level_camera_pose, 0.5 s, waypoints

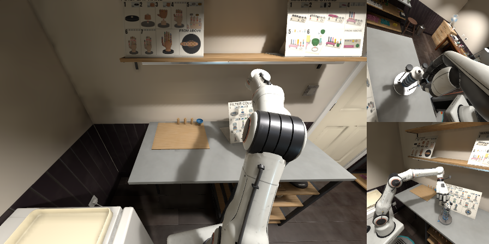R 468 427 517, 0 100 -2, 76 -2 -65, 14, tips 22 49 176, 33 84 178, 8 83 177, -14 57 94, -30 55 84. Base. Camera 1553, 0 57 82, 100 0 0
R617607379500600498576498435014t500500500i500500500m500500500r500500500l500500500 B500500500

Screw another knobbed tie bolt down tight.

R617606379502600500600498508015t500499500i501501500m501501501r500501500
